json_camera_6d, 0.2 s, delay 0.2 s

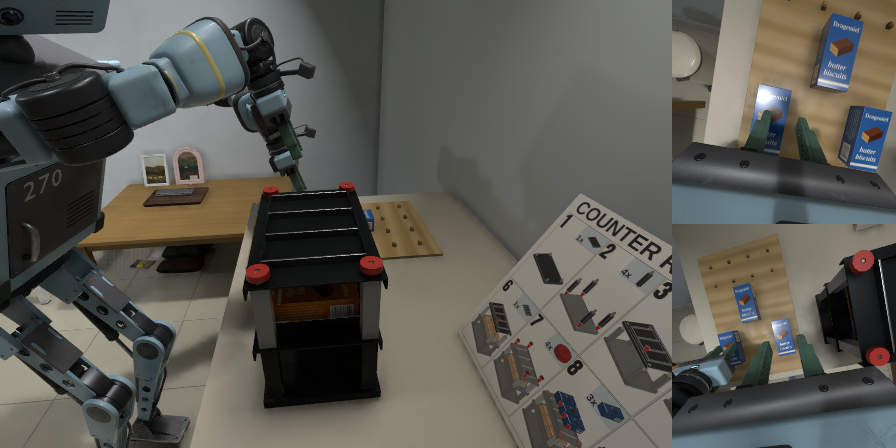R -83 -153 734, 36 80 48, 8 48 -87, 35. L -94 -95 984, 36 80 47, 8 48 -87, 35. Base. Camera 1307, -2 -88 -48
{"right": {"position": [-0.083, -0.153, 0.734], "rotation": [0.930, -0.352, -0.106, 0.083, 0.482, -0.873], "gripper": 0.035}, "left": {"position": [-0.094, -0.095, 0.984], "rotation": [0.929, -0.352, -0.110, 0.079, 0.481, -0.873], "gripper": 0.035}, "base": [0.000, 0.000, 0.000]}

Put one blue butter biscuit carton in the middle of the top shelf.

{"right": {"position": [-0.082, -0.152, 0.733], "rotation": [0.930, -0.352, -0.107, 0.082, 0.483, -0.872], "gripper": 0.035}, "left": {"position": [-0.094, -0.094, 0.982], "rotation": [0.930, -0.352, -0.111, 0.078, 0.482, -0.873], "gripper": 0.035}, "base": [-0.003, 0.014, 0.016]}
